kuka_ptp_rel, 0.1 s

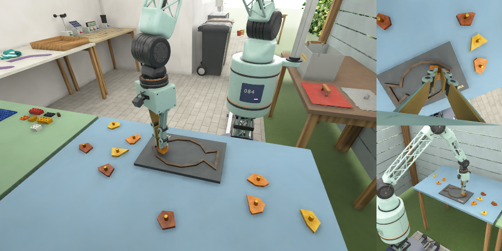R joints 27 47 106 0 27 6, 711 -343 70, 0 0 -100, -54 -84 0, 11. Torso joints 167. Base. Camera 1227 -91 546, -79 -22 -58, -26 97 -1

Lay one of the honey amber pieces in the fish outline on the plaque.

PTP_REL {A1 0.04, A2 0.36, A3 -0.38, A4 0.14, A5 0.46, A6 0.34}
GRIP(6.8)
